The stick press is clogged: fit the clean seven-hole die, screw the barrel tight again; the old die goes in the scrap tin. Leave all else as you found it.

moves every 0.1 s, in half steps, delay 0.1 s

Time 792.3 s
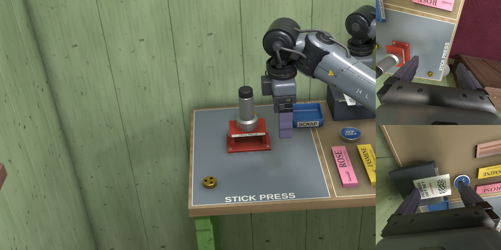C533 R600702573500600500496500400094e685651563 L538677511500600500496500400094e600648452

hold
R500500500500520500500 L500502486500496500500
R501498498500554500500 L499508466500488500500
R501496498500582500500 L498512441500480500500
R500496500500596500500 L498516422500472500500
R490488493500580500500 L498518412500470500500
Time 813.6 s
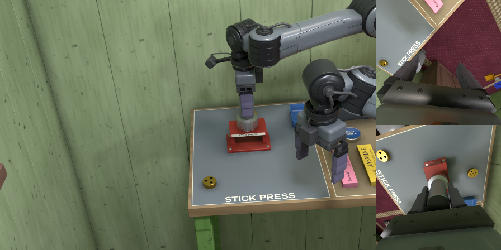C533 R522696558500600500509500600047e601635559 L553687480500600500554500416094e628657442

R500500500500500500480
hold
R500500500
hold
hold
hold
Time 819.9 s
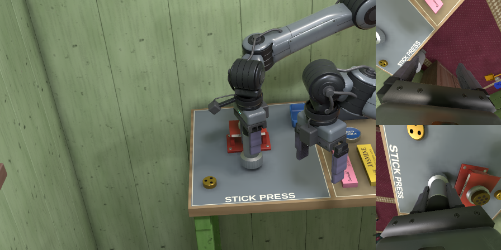C533 R522711534500600500469500595040e597632565 L553687480500600500554500416094e628657442

hold
hold
hold
hold
hold
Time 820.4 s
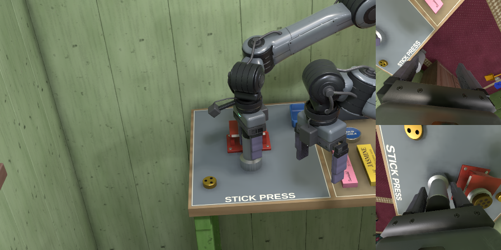C533 R521712534500600500469500595064e597631565 L553687480500600500554500416094e628657442

hold
hold
R517484504
R535464509
R549448520e554554495
R547440533500500500490e556550472
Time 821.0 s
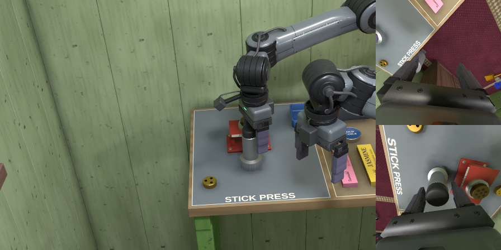C533 R526707535500600500469500595064e601636566 L553687481500600500554500416094e628657442

R521454559e531524482
R486474579e498498511
R459496581e470480545
R452514569
R465528546
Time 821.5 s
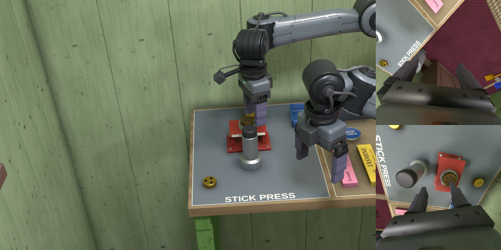C533 R525699553501600500469500595054e605640567 L553687481500600500554500416094e628657442

R483536522
R496526507
R499508502
hold
R501500498500500500472
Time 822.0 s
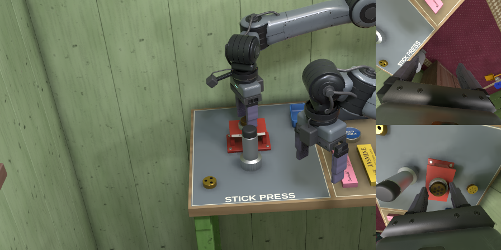C533 R522705558500600500469500595054e601636575 L553687481500600500554500416094e628657442

hold
R500500500
hold
hold
hold
hold
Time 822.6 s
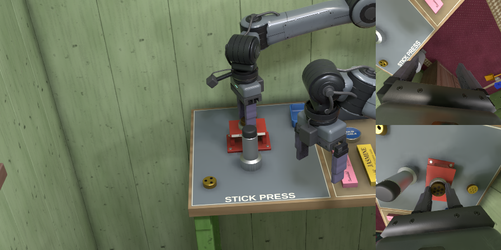C533 R522705558500600500469500595035e601636575 L553687481500600500554500416094e628657442

hold
R503474499
R509452504500504500500
R538466518500516500500e539536466
R571502537500528500500e579566456
R592526549501534498500e599572462
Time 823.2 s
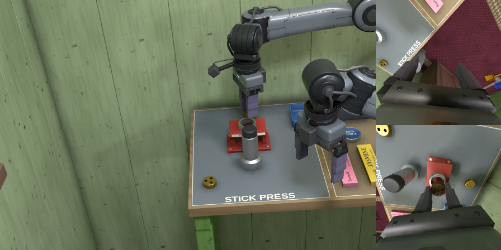C533 R525698559499600500474500597034e605640571 L553687481500600500554500416094e628657442

R593532551501534498500e600562472
R591532548501534498500
R591534548501534498500
R589534546500534500500
R586532544500534500500
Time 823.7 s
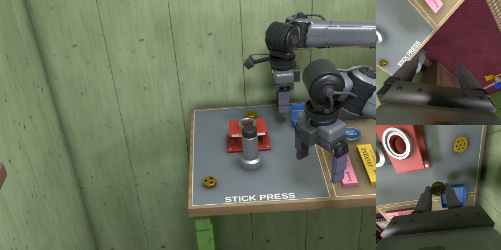C533 R550707572500600500506500600034e631656563 L553687480500600500554500416094e628657442

R571526537500526500500
R550518526500518500500
R525510514501510498500
hold
hold
